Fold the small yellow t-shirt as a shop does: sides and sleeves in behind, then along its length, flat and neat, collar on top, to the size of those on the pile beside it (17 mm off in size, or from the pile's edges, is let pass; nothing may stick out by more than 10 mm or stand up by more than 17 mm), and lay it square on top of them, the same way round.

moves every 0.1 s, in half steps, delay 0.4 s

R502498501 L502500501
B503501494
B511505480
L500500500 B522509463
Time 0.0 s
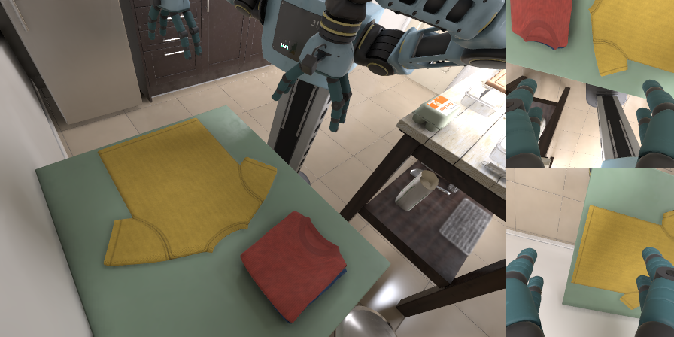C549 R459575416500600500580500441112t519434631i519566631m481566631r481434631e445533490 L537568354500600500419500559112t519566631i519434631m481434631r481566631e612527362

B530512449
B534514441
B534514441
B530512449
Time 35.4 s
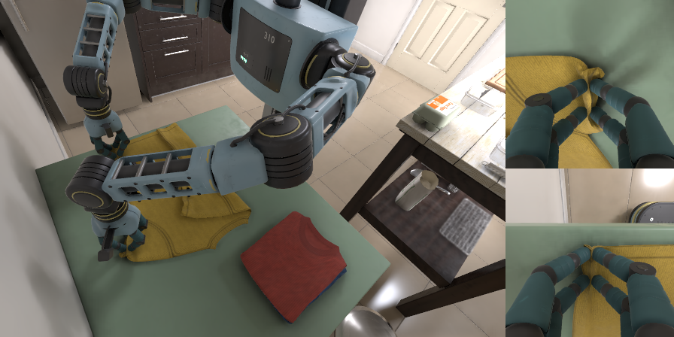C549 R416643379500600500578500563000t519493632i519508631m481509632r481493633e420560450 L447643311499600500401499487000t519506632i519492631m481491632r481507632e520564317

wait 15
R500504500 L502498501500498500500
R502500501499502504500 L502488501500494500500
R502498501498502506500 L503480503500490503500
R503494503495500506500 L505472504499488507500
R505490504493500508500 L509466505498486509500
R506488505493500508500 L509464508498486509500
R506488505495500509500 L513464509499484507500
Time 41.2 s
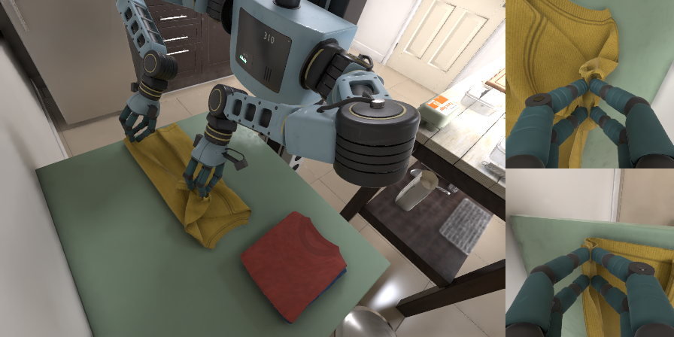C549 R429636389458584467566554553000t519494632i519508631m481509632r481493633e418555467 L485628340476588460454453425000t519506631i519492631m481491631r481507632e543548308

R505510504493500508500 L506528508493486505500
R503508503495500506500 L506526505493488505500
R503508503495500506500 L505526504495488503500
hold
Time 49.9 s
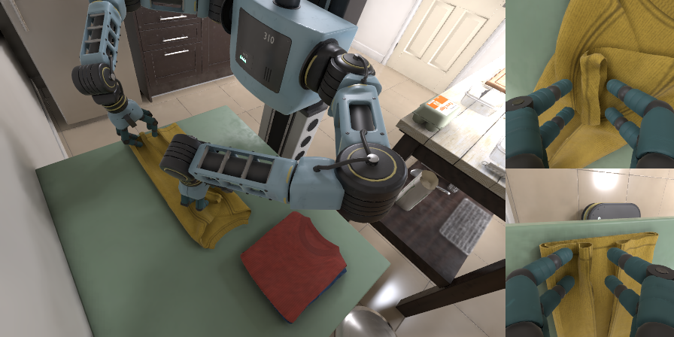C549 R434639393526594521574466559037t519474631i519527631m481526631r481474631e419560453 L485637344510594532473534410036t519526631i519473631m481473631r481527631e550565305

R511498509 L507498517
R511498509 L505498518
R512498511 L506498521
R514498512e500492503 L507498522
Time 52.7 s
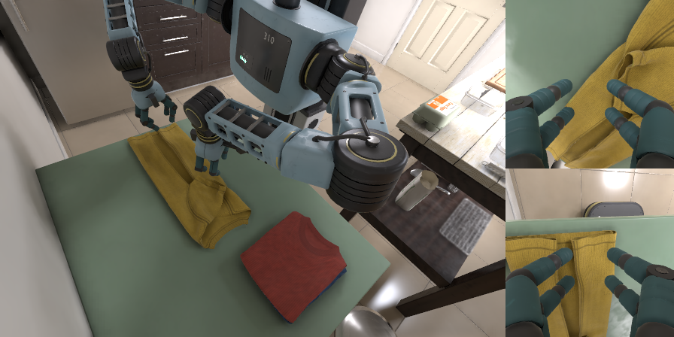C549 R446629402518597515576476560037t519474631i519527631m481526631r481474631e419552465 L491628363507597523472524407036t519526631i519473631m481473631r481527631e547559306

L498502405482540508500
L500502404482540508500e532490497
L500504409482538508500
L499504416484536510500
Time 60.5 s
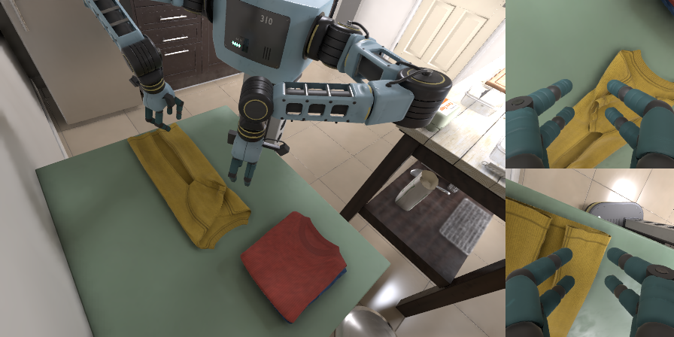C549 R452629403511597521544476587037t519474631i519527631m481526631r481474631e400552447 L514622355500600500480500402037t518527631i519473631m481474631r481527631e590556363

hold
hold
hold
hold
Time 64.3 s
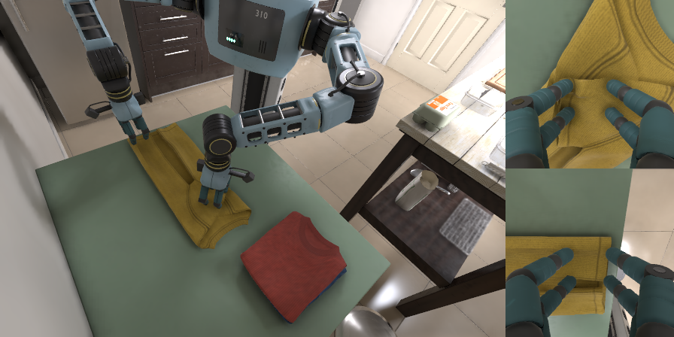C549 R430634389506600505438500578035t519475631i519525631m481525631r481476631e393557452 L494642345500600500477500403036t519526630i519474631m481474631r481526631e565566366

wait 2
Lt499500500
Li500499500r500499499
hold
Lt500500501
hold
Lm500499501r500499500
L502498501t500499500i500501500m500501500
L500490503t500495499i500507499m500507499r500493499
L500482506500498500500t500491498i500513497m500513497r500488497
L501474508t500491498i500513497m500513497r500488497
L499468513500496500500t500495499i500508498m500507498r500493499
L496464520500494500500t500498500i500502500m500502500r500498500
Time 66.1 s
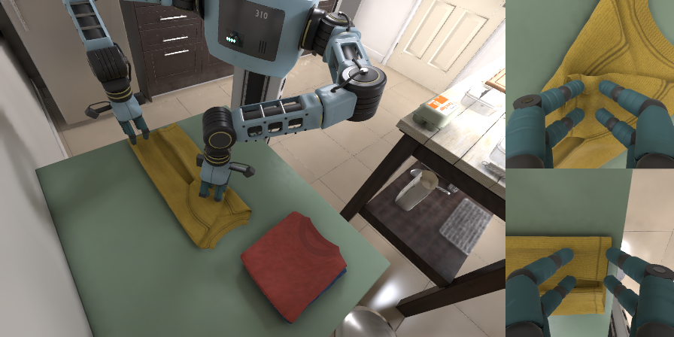C549 R430634389506600505438500578035t519475631i519525631m481525631r481476631e393557452 L494637347500600500479500402014t518517629i519487629m481486629r481514629e566564366

L495490517500494500500m500498500
hold
hold
R502500501
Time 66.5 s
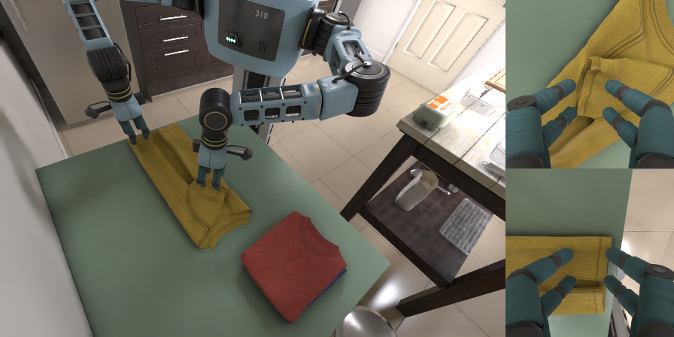C549 R430634389506600505438500578035t519475631i519525631m481525631r481476631e393557452 L490631354499600500488499401033t518525631i519476631m481476631r481524631e565561366

R502498501
L494494513500494500500
L485490529500486500500
L476486545502480501500
L472486553500478503500
L468490557500476503500
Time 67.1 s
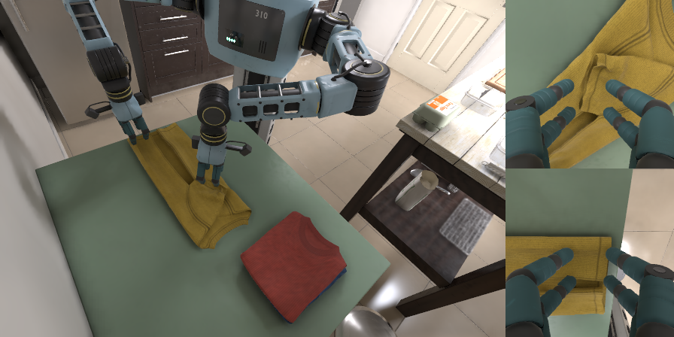C549 R430634389506600505438500578035t519475631i519525631m481525631r481476631e393557452 L490631355499600500489500401033t518525631i519475631m481475631r481525631e565561366

L465496557500476503500
L464498562500474503500
L462500565500474503500
L460500569500472503500
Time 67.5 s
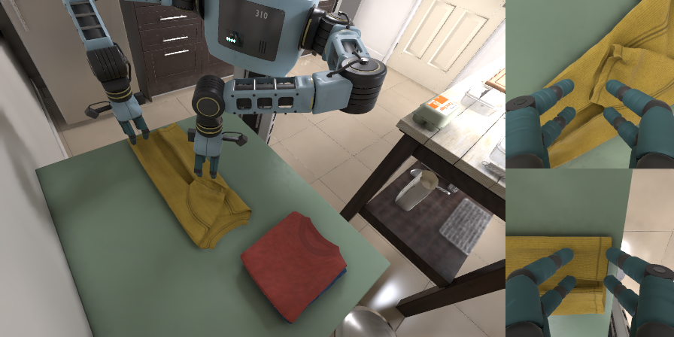C549 R430634389506600505438500578035t519475631i519525631m481525631r481476631e393557452 L486629362498600500500500400033t518525631i519475631m481475631r481525631e561560366

L459500571500472503500
L458502572500472503500
L458502572500472503500
L458502572500472503500
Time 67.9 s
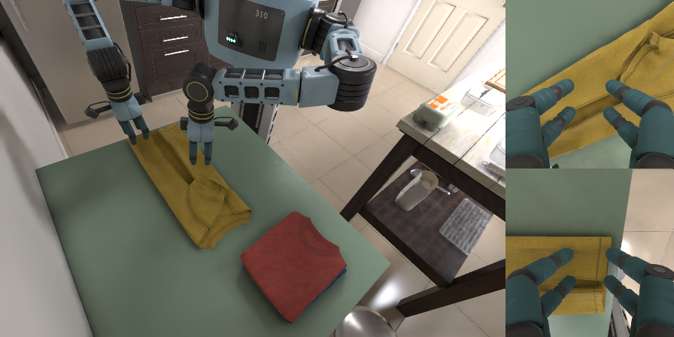C549 R430634389506600505438500578035t519475631i519525631m481525631r481476631e393557452 L478628374497600499518499402033t518525631i519475631m481475631r481525631e555560367

L458502569499474504500
L459502568499476504500
L462502565499476504500
L464504559500478503500
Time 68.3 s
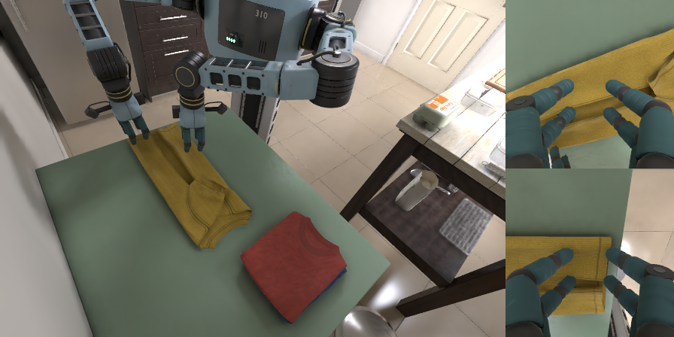C549 R430634389506600505438500578035t519475631i519525631m481525631r481476631e393557452 L470629386496600498534499406033t518525631i519475631m481475631r481525631e546560369

L468504554500478503500
L472504547500482503500
L476502540500484503500
L478504534502486501500
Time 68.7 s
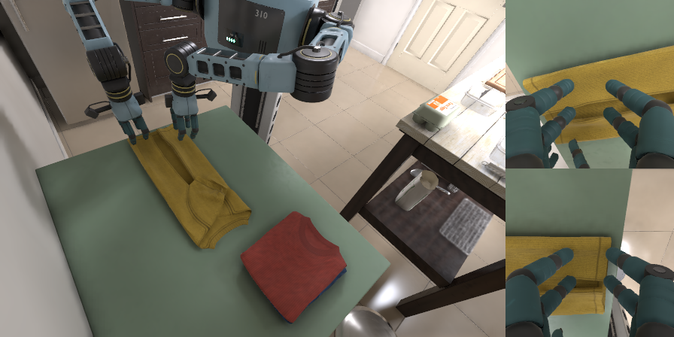C549 R430634389506600505438500578035t519475631i519525631m481525631r481476631e393557452 L464629395495600497546499411033t518525631i519475631m481475631r481525631e537560373

L479506527500488500500
L482510521500490500500
L481512515499492502500
L482514511499492502500
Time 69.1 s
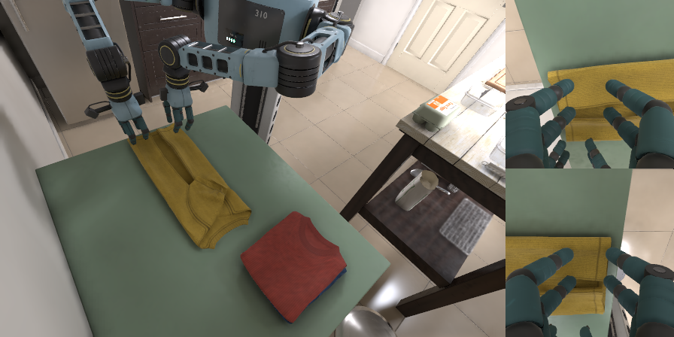C549 R430634389506600505438500578035t519475631i519525631m481525631r481476631e393557452 L459630403494600496555500417033t518525631i519475631m481475631r481525631e530561376

L483516507
L489512504500496500500
L493506502
hold
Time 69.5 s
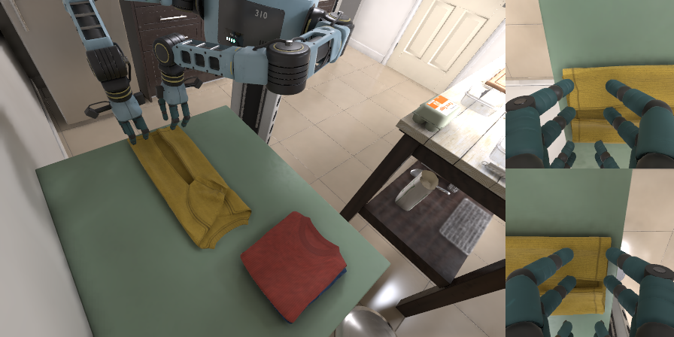C549 R430634389506600505438500578035t519475631i519525631m481525631r481476631e393557452 L455632407495600496560500420033t518525631i519475631m481475631r481525631e526563379

hold
hold
hold
hold
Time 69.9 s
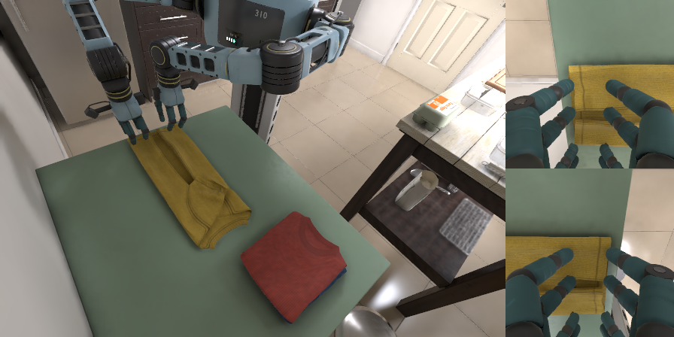C549 R430634389506600505438500578035t519475631i519525631m481525631r481476631e393557452 L452634407495600495562499422033t518525631i519475631m481475631r481525631e524564380

hold
L504498498
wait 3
R503506503 L502506501
R503512503499500502500 L502512501
R503516503 L503516503503500500500
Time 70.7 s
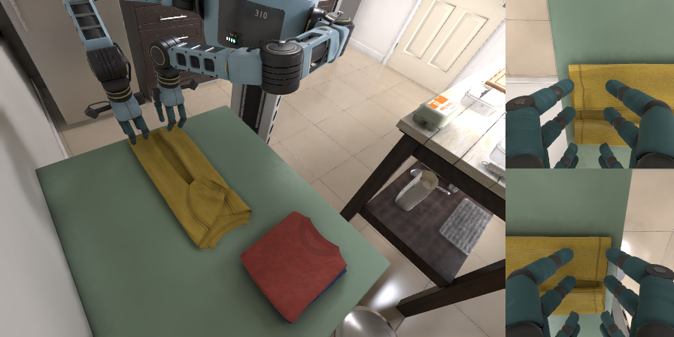C549 R430634389506600505438500578035t519475631i519525631m481525631r481476631e393557452 L452634407495600495562500422033t518525631i519475631m481475631r481525631e524564380

R503516500497500503500 L503518503
R504516501 L502518501
R504518501497500503500 L502518501501500498500
R503518503497500503500 L502518501
R503518503 L503518503501500498500
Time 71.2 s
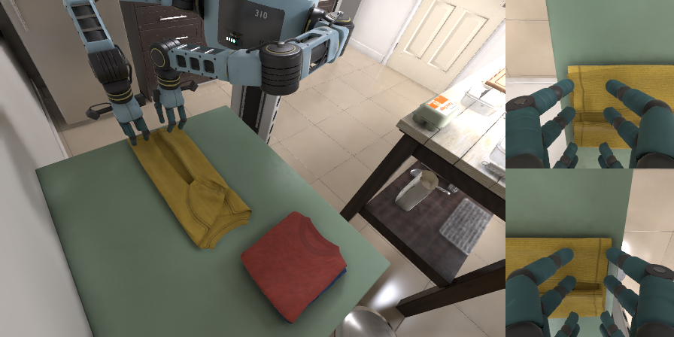C549 R430636390505600505438500578035t519475631i519525631m481525631r481476631e393558451 L452636407495600496562500422033t518525631i519475631m481475631r481525631e524565380

R503518503497500503500 L502518501501500498500
R504516501 L502516501
L502510501
R502504501
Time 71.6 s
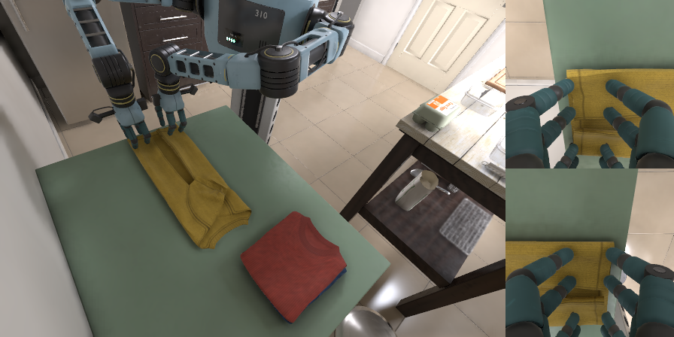C549 R430640390504600503438500578035t519475631i519525631m481525631r481476631e393559451 L452640407496600497562500422033t518525631i519475631m481475631r481525631e524567381

L503502500
hold
hold
hold
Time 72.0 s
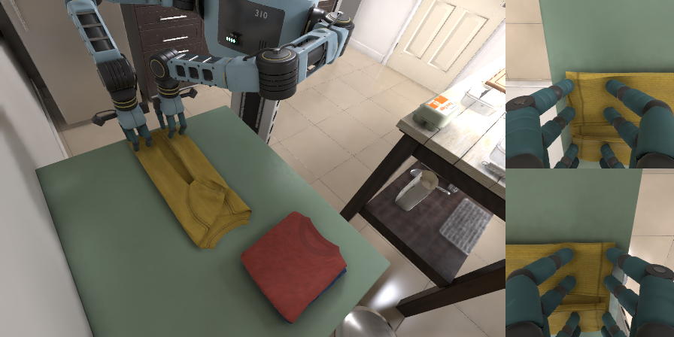C549 R431642390503600502438500578034t519475631i519525631m481525631r481476631e394560450 L452642407497600498562500422034t518525631i519475631m481475631r481525631e523568381

hold
R502502501
Rm500501500 L502502501
R502504501 L502504501
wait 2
Rt499500501
R500504500 L503504500i500500499
Lt501501500
hold
Ri500501500
Rt501500500 Lt500501500
hold
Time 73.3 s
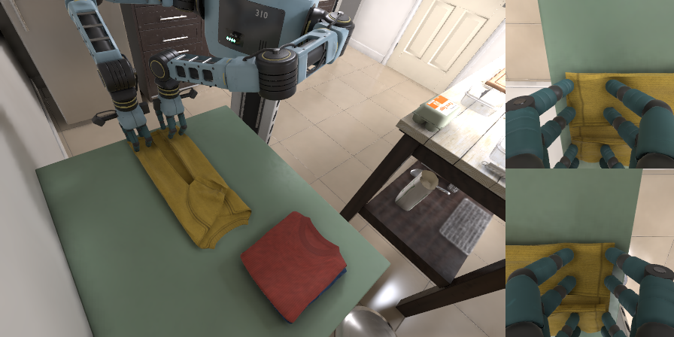C549 R431642390503600502438500578034t519475631i519525631m481525631r481475631e394560450 L452642407497600498562500422034t519525631i519475630m481475631r481525631e523568381

Li500500501r500501500
R502504501 L502504501
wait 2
R503504500t500506500i500496500m500495500r500505500 L504504498t500496500i500505500m500505500r500495500
R505504497 L507504495
R508504494t500506500m500495500 L509504492i500505500m500505500r500495500
R511504491t500506499i500496500m500495500r500505500 L511504491t500496501i500505500m500505500r500495500
R511504491t500506499i500496500m500495500r500504500 L511504491m500505500r500495500
R509504492t500505500m500495500r500504500 L511506491t500497501i500505500m500505500r500495500
R507504492t500504500i500496500m500495500r500504500 L508506491t500496500m500505500r500495500
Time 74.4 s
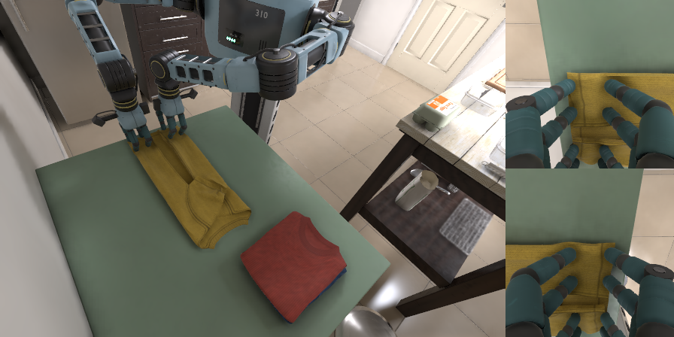C549 R431642389502600502438500578026t519480631i519522631m481522631r481479631e394560450 L453642406497600498562500422026t519521630i519479631m481479631r481521631e524568381

R507504492t500504501m500495500r500504501 L507504492t500496500i500504500m500505500r500496500
R507504495t500504500i500496500m500495500r500504500 L508504494t500496500i500504500m500506499r500496500
R505506497t500504501i500502501m500495500r500504501 L507506495i500504500m500506499r500496500
R504506498t500505500m500495500r500505500 Lt500497501i500505500m500506500r500495500
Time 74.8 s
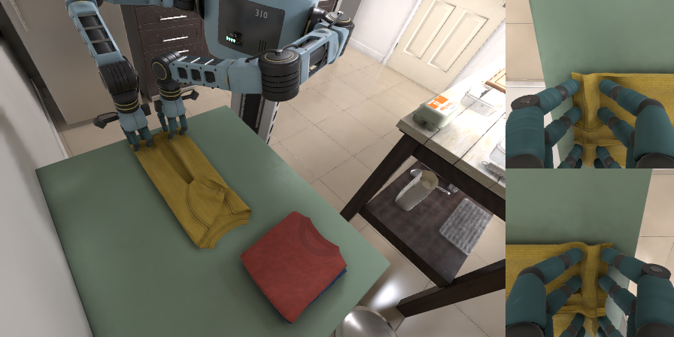C549 R432642388502600502438500578017t519486631i519519630m481517631r481484631e395560448 L454642405497600498562500422017t519516631i519482631m481484631r481516631e525568380

Rt500505500m500494500r500505500 Lt500497501m500506500r500495500
Rt500505500m500494500r500506500 Lt500496501i500505500m500506500r500495500
R502504501t500505500m500493499r500506499 Lt500495500i500505500m500507499r500494500
Rt500505500m500498499r500507499 L501504498t500497500i500506500m500508499r500493500
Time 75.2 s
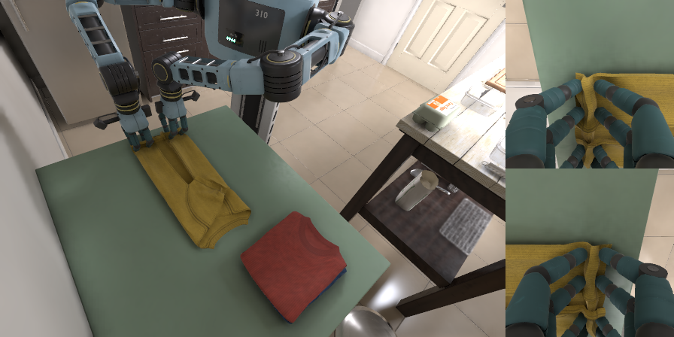C549 R433642387502600502438500578011t519491631i519518631m481513632r481488631e395560447 L455642404497600498562500422010t519511630i519485631m481487631r481512631e526568379

R502506501500500500500r500508499 Lt500500499i500506500m500504499r500492499
Rt500504498i500495499m500491497r500508497 Lt500495498i500508497m500510496r500491496
Rt500513492i500479492m500475488r500522488 L503506500t500485492i500522488m500526486r500476486
Rt500521486i500466482m500463477r500534476 Lt500476486i500534477m500538474r500465475
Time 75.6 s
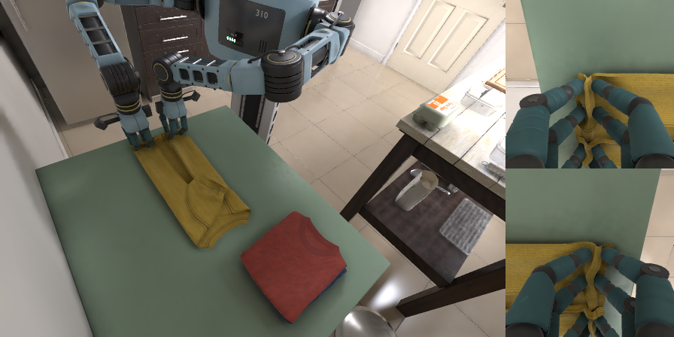C549 R433642387503600502438500578007t519497632i519520631m481512633r481491632e395560447 L455642404497600498562500422004t519508632i519488632m481489633r481510633e526568379

Rt500523484i500463478m500459471r500538470 Lt500474484i500537473m500541470r500461471
Ri500463478 Lr500462471
hold
hold
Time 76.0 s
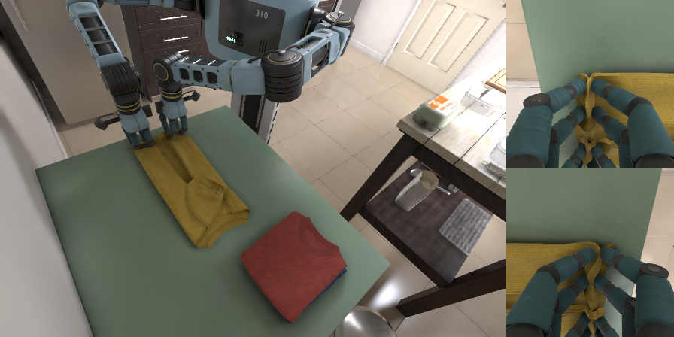C549 R433642387503600502438500578001t519500630i519517630m481510632r481492632e395560447 L455642404496600498562500422000t519507630i519490631m481490633r481508632e526568379

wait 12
R500496500 L503496500501500498500
R500486500503500500500 L504486498503498500500
R501474498 L504476495
R504466498504500501500 L505466497503500503500
R507460495503500503500 L507460495503500503500
R509456492505500504500 L508456494505500504500
R512454489506500502500 L512454489503500505500
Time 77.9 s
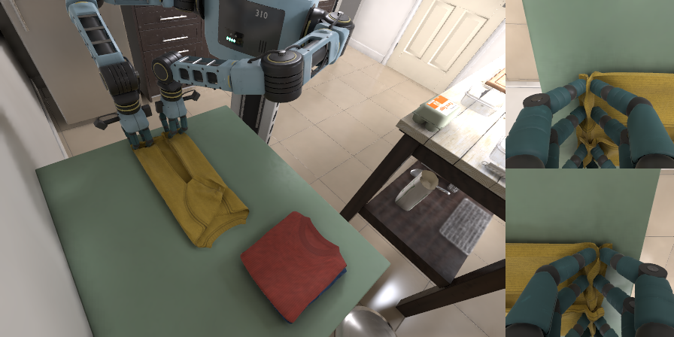C549 R433640386503600503438499578001t519500630i519517630m481510632r481492632e395559447 L455641404497600499563501422000t519507630i519490631m481490633r481508632e527567379

R515452486506500502500 L515452486503500505500
R517448483506500502500 L519450482503500505500
R518448479506500502500 L520448477505500504500
R524448473507500504500 L522448474505500504500
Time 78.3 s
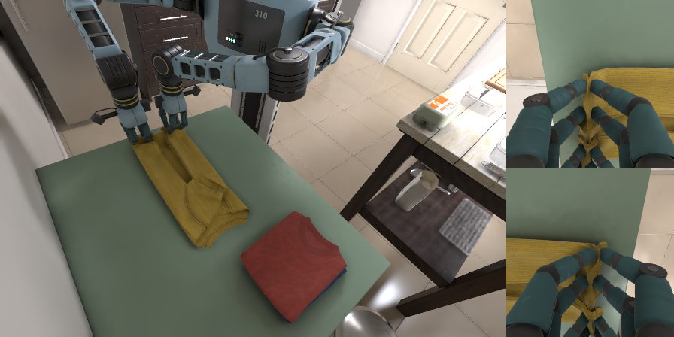C549 R434634386501600505438497578001t519500630i519517630m481510632r481493632e396557445 L456634403495600501563504422000t519507630i519490631m481490633r481508632e530564376

R526448470507500504500 L526448470505500504500
R530450465507500504500 L530450465505500507500
R533452462506500502500 L533452462505500507500
R536454459506500502500 L536456459505500507500
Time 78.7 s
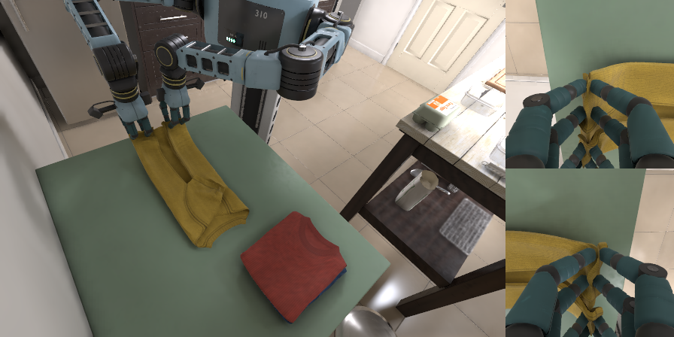C549 R437625382500600509438493578001t519500630i519517630m481511632r481493632e399553441 L459625399491600503562508422000t519507630i519490631m481490633r481508632e536561373

R535458457505500504500 L537460458505500504500
R537462455506500505500 L538464454505500504500
R537466455 L540466455505500504500
R538472456505500504500 L540472455505500504500
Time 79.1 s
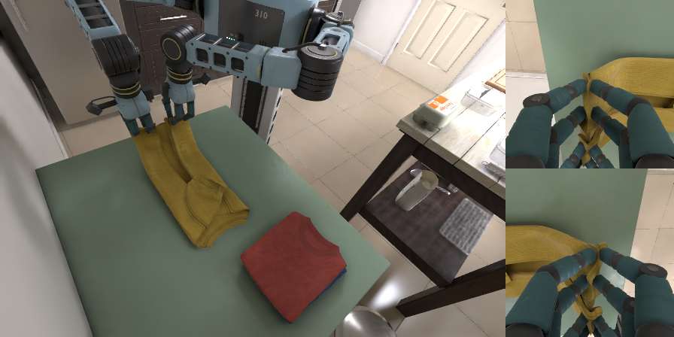C549 R441617376498599513438489577001t519500630i519517630m481511632r481493632e405550434 L463617394488599506562512422000t519507630i519490631m481490633r481507632e544558370

R538476456505500504500 L538476456505500504500
R537480458505500504500 L537480458505500504500
R536484459 L534484458
R532488464502500504500 L532488461503500503500
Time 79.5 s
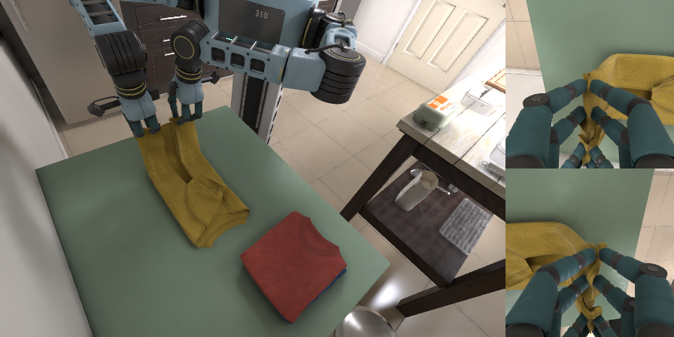C549 R448610367496598517438484577001t519500630i519517631m481511632r481493632e415549426 L470611385485598509562516423000t519506630i519490631m481490633r481507632e554557368

R529490467502500504500 L529490464503498503500
R525492469 L526494470503498503500
R522494474503500503500 L522494474
R515498483 L516496485502500501500
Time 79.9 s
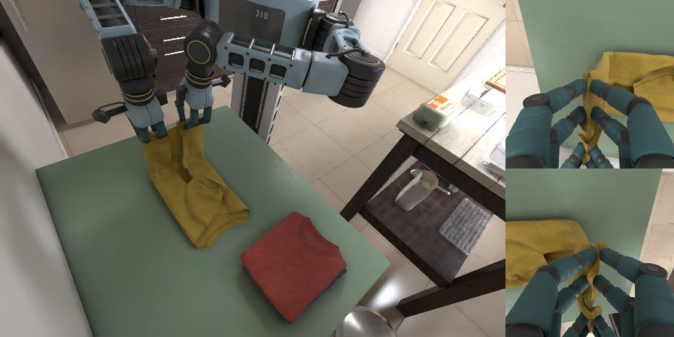C549 R454607360494598520438481576001t519500630i519517631m481511632r481493632e425549419 L476608377483598511561520423000t519506630i519490631m481490633r481507632e562557367

L508498494
hold
R500498503497500500500
hold
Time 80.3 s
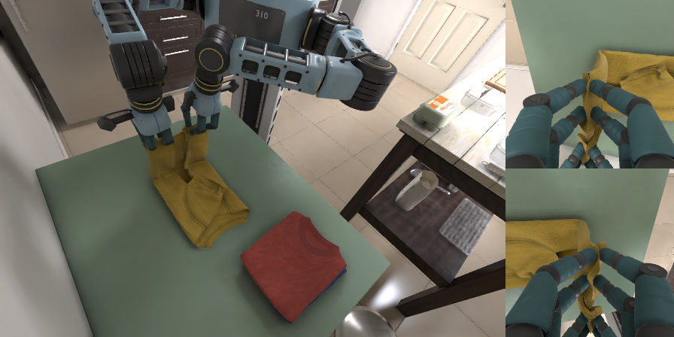C549 R458606355492597522439478576001t519500630i519517631m481511632r481493632e434550415 L480607373481597512561521424000t519506630i519490631m481490633r481507632e567558366

R500498503
hold
hold
hold
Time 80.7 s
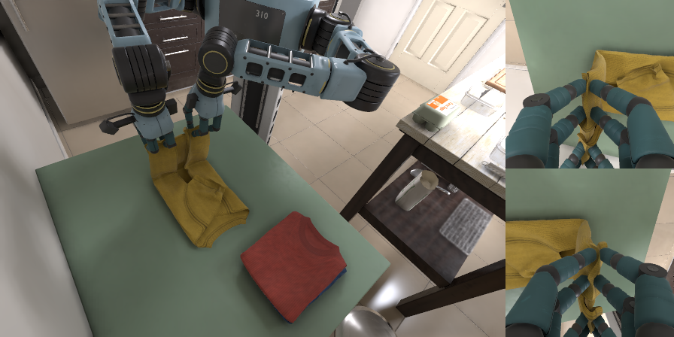C549 R458606355492597521439479576001t519500630i519517631m481511632r481493632e434550415 L480607372481597513561522424000t519506630i519490631m481490633r481507632e567558366

L497498503
hold
hold
L500500503
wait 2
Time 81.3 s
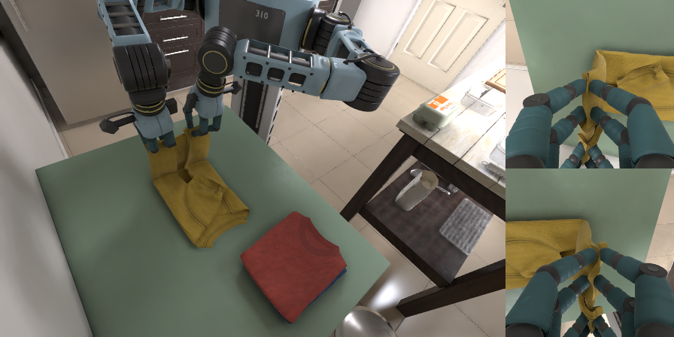C549 R458606355492597521439479576001t519500630i519517631m481511632r481493632e434550415 L480607372481597513561522424000t519506630i519490631m481490633r481507632e567558366

R499498504
R498498506 L499498504 B501501500
R496498507 L496498507 B501502500
R496500507 L495498509 B501503500
R494500510 L494500510 B502504500
R492498515 L494500513 B503505500
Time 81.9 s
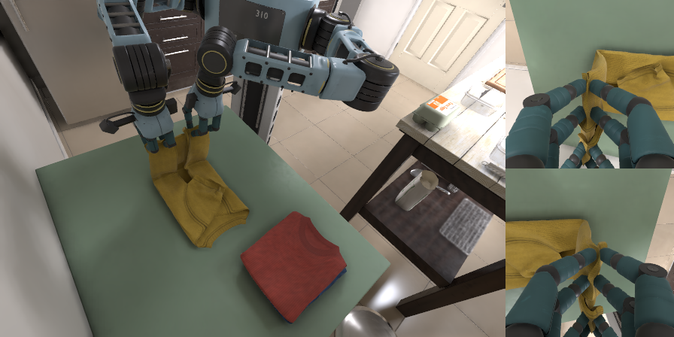C549 R458606355492597521439479576001t519500630i519517631m481511632r481493632e434550415 L480607372481597513561522424000t519506630i519490631m481490633r481507632e567558366

R490498515 L491500513 B504505500
R488500516 L490500515 B504506500
R487500518 L487498518 B504507500
R486498522 L487498521 B505508500
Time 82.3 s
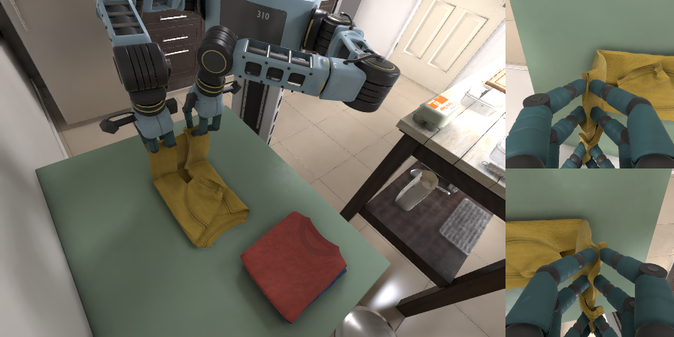C549 R458606355492598521439479576001t519500630i519517631m481511632r481493632e433550414 L480607372481597513561522424000t519506630i519490631m481490633r481507632e567558365

R486498525e478488513 L486498525 B505509501
R483498525e475488516 L483500525 B506510501
R482498527 L483500525 B506510500
R481498528 L482498527 B507511500
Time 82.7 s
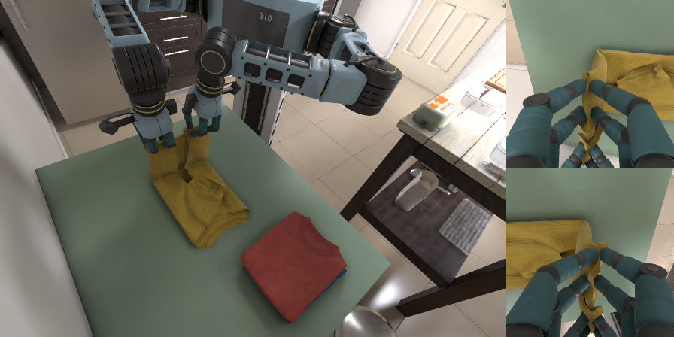C549 R458606354492598521439479576001t519500630i519517631m481511632r481493632e431549413 L480607372481597513561522424000t519506630i519490631m481490633r481507632e567557362

R479500530 L479498530 B507511500
R479498530 L479498530 B507512500
R478498531 L478500531 B507512500
R477498533 L477500533 B508513500
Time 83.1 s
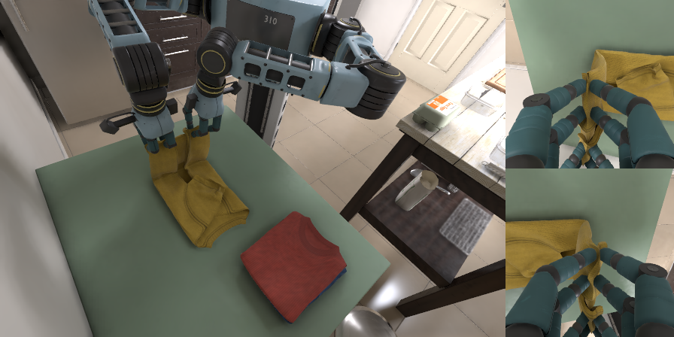C549 R458606354492598521439479576001t519500630i519517631m481511632r481493632e429547412 L480607372481597513561522424000t519506630i519490631m481490633r481507632e567557358

R475500534 L475500534 B508514500
R475500534 L475500534 B508514501
R477498535 L477498535 B508514501
R475498537 L475498537 B509514500
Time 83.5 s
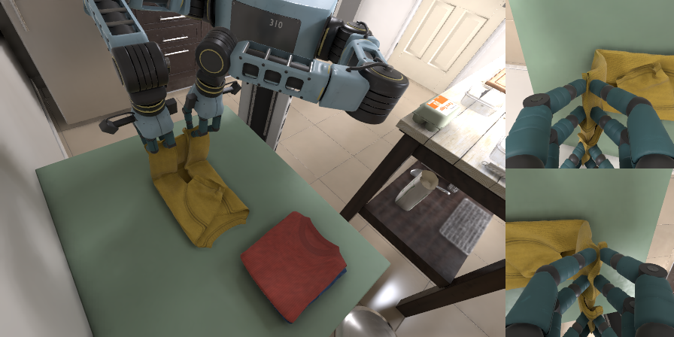C549 R458606354492598520439479576001t519500630i519517631m481511632r481493632e427546411 L480607372481597512561522424000t519506630i519490631m481490633r481507632e566557354

R473498537 L475498537 B509514500
R474500536503502500500 L474500536 B509514500
R474500536 L474500536 B509515500
R475498537 L475498537 B509515500
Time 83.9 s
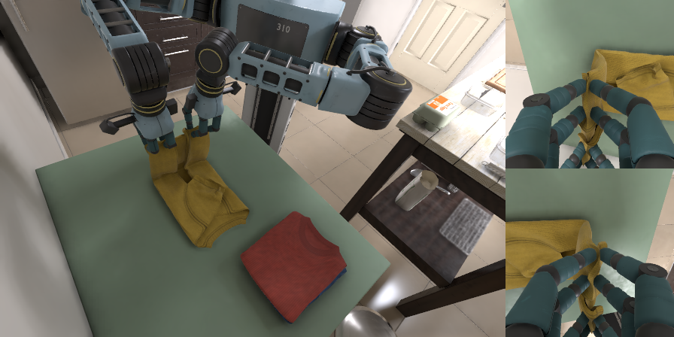C549 R458606354492598520438479576001t519500630i519517631m481511632r481493632e426546410 L480607372481597512561522424000t519506630i519490631m481490633r481507632e565556349

R475498537 L477498535 B508514501
R475498537 L477498535 B508514501
R474498536 L475500537 B509514500
R475498534 L475500537 B509514500
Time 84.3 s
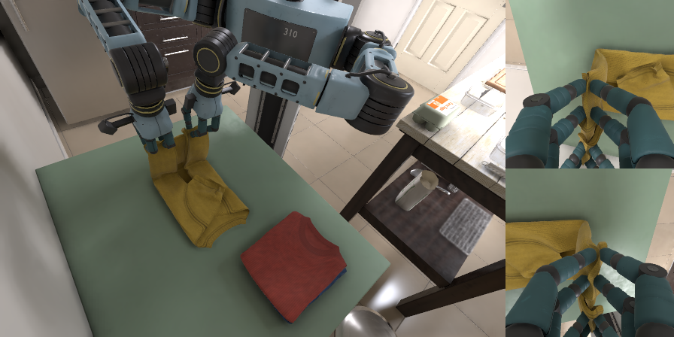C549 R458607354493597521439479576001t519500630i519517631m481511632r481493632e425546409 L480607371481597513562522424000t519506630i519490631m481490633r481507632e564556345

R477500533 L477500533 B508514500
R478500534 L478498531 B508513500
R479498532 L479498532502502501500 B508513500
R478498531 L479498532 B507512501
